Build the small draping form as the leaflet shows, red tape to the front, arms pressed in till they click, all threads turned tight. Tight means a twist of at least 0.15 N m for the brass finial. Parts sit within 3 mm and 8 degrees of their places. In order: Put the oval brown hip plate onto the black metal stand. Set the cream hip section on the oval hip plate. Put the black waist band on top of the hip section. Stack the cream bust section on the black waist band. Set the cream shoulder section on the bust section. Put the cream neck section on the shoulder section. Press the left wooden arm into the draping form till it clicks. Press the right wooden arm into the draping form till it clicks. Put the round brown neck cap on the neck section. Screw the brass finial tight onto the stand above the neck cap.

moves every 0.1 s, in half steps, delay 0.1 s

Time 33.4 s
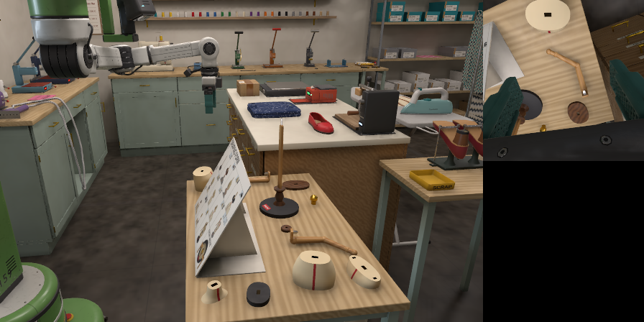C521 R468582613500600500505500600094e386532607

hold
B502500500
B506500500
B512500500
B518500500
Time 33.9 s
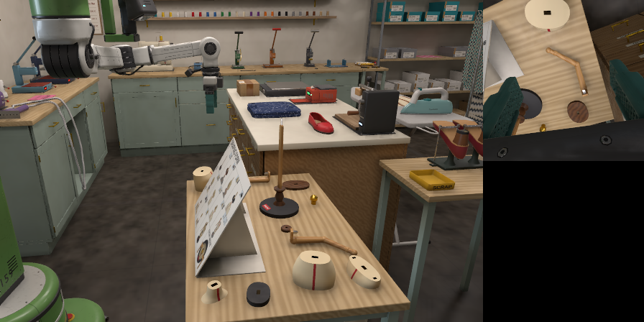C521 R470582613500600500505500600094e389532607

B523500500
B528500500
B532500500
B535500500
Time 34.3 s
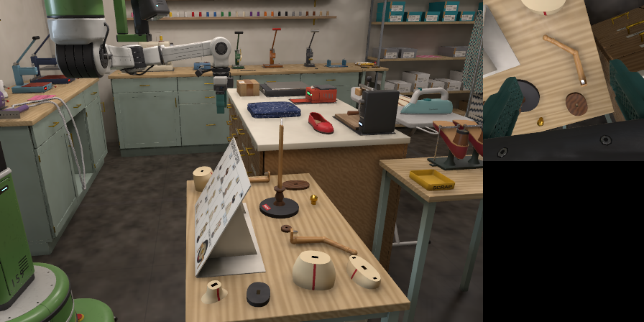C521 R485582612500600500505500600094e401532607

B538500501
B540500501
B540500500
B539500500
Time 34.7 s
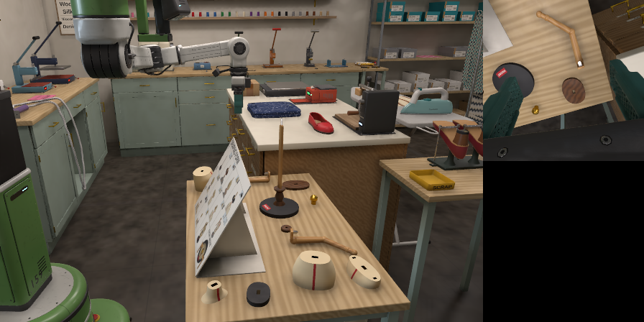C521 R502582611500600500505500600094e418532606

B538500500
B536500500
B533500500
B529500500
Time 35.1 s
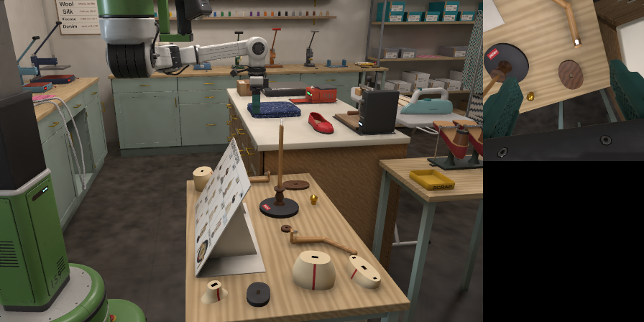C521 R516582611500600500504500600094e434532605

B524500500
B519500500
B513500500
B507500500
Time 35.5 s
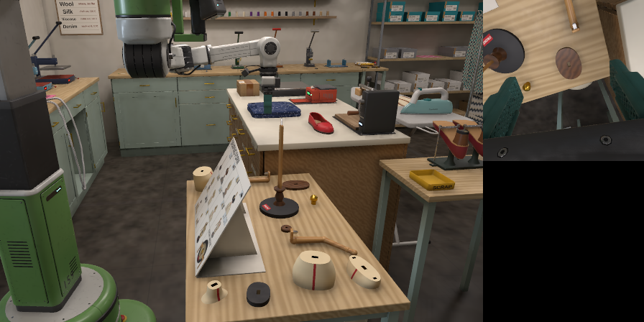C521 R524582610500600500504500600094e442532605

B503503504
B504511518
B506522535
B508530546
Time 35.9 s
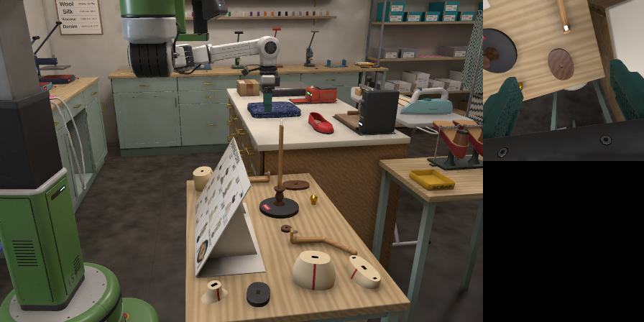C521 R521582625500600500499500600094e440532615

B509532548
B507526540
B504515524
hold
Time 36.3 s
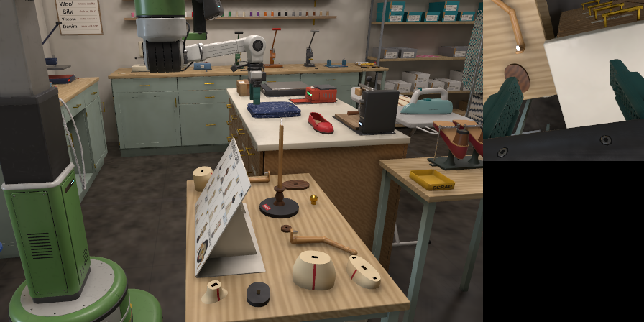C521 R510582654500600500487500599094e431532635

hold
hold
hold
hold
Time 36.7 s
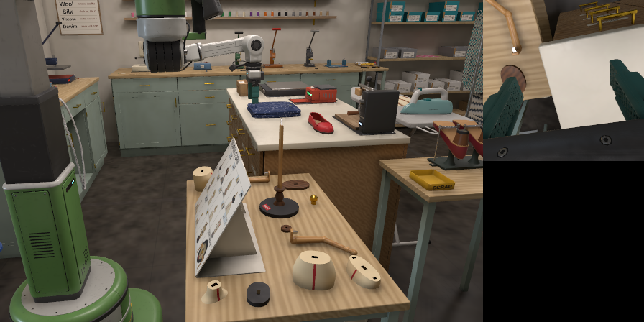C521 R510582654500600500487500599094e431532635

hold
E491498
E468493
E438486
E415482
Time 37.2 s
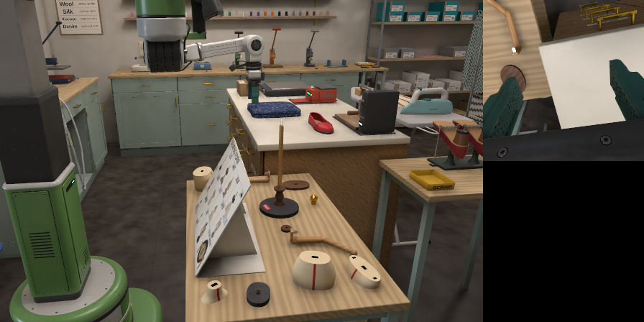C521 R510582654500600500487500599094e431532635

E411481
E429485
hold
hold
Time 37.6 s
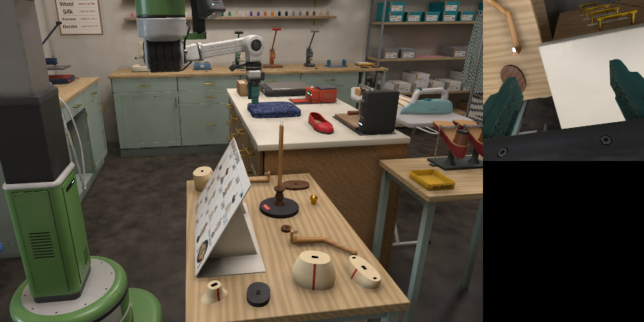C521 R510582654500600500487500599094e431532635

hold
hold
hold
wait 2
R505510492499486503500
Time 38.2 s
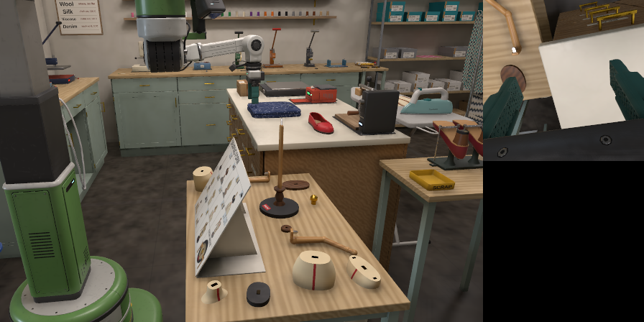C521 R510582654500600500487500599094e431532635

R511522484498470508500
R515532476496454512500
R518538472494444513500
R522542467493440514500e541524497
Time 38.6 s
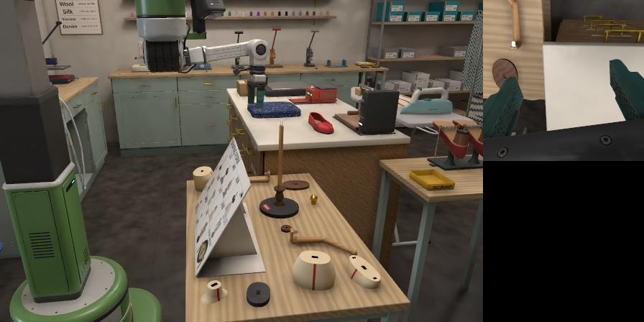C521 R513588650493600496457501590094e437536635

R523544466493438514500e540524496
R522542464491438513500
R522542464488438510500
R525542465487438509500
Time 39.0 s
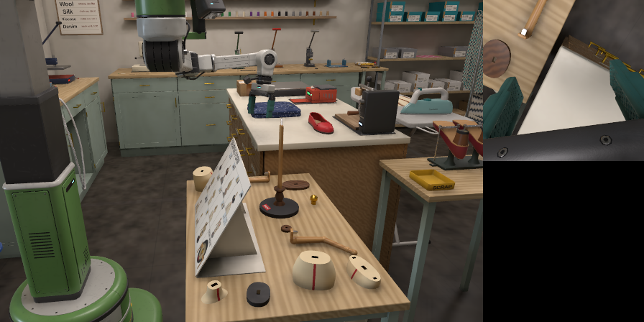C521 R519599641488598482418500557094e445543633

R525542465487438509500
R527542464485440507500e513540487
R528542465484440505500e505542485
R528542465485438503500e499548484
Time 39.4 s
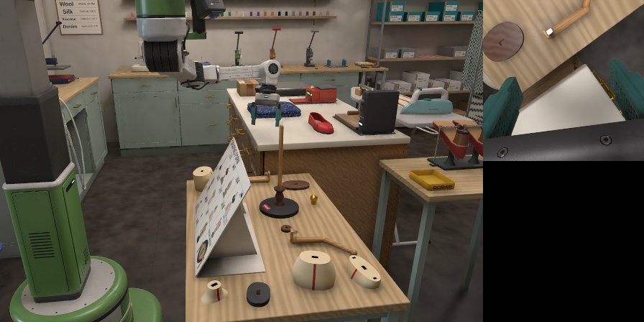C521 R525608634495594467401500516094e449552630

R529542467484438501500e491552479
R530540466484438498500e486554478
R532540468483438496500e481558474
R532540468485440495500e474560471
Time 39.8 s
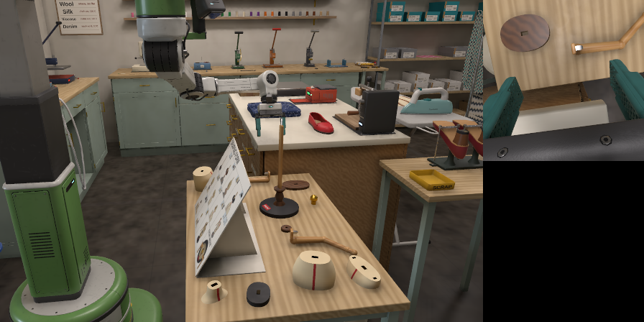C521 R531617627513590458405500470094e446564626

R531540471486440493500e469562467
R533540469486438490500e465564461
R532540472486438490500
R533540474488438489500
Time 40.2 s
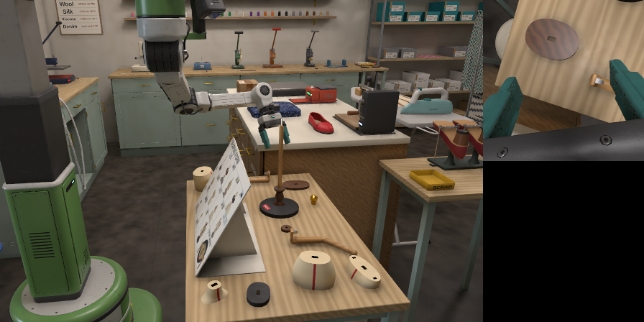C521 R538625621535585459424500435094e439577617

R533542474490438488500
R531542475491438487500
R531542478491440487500e470564431
R530540480493440485500e475562424
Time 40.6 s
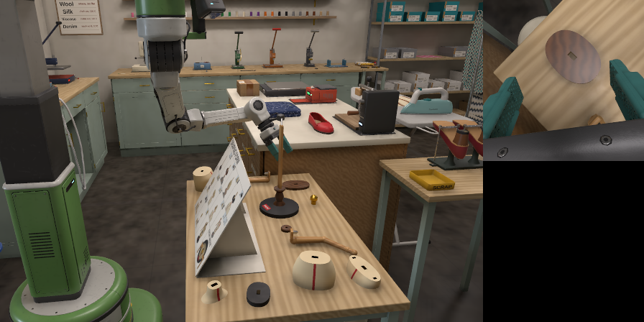C521 R545634616558578475461500408094e433592603

R529540479496440486500e481564412
R526536481497444485500e490560407
R522530486500450486500e498552408
R517522489501462490500e504540421
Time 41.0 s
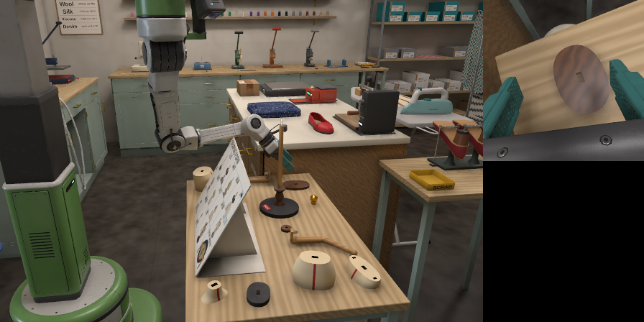C521 R551643612572569503504500400094e430604584

R511516491501476494500e513530432
R505508497501488497500e511518457
hold
hold
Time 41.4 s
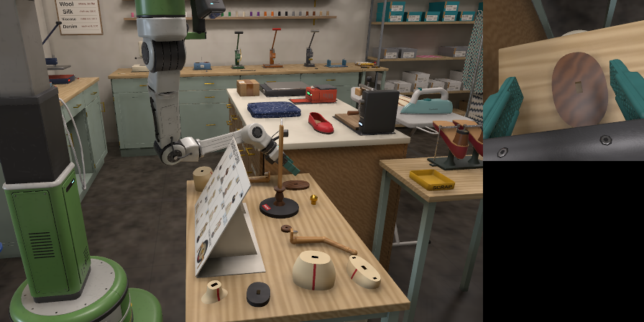C521 R552644611573568509513500401094e432609575

hold
R507520493
R515542486500500500497
R519556481
R516558485e516502495
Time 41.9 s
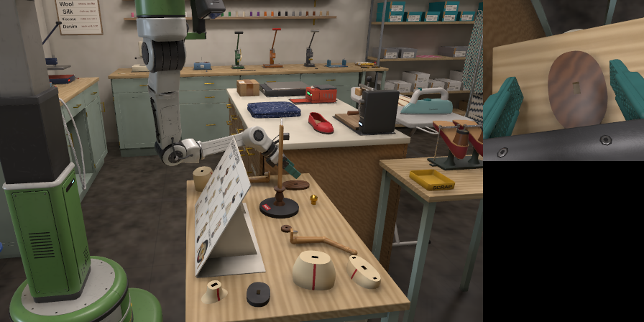C521 R554650609573568509512500401094e435610572

R511550491
R505534497
R500516500
R500504500
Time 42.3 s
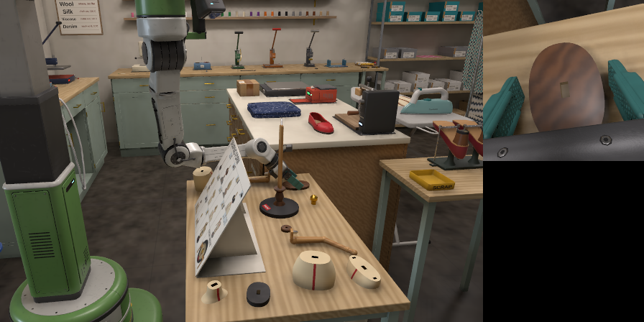C521 R556659608573568509512500401091e436610572

hold
R500500500500500500460
R500500500500500500460
R500500500500500500460
hold
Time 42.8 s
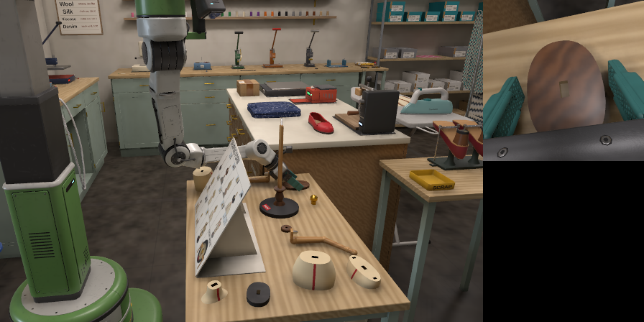C521 R556660608573568509512500401082e436610572

R500498500500500500460
R500498500500500500490
R500498500500500500490
R498500501500500500490
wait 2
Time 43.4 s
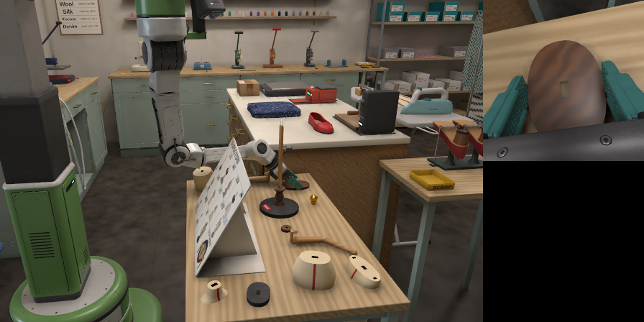C521 R556660608573568509512500401079e436610572

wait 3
R501472497
R501440497
R500412500
R499396498500504500500e504500502
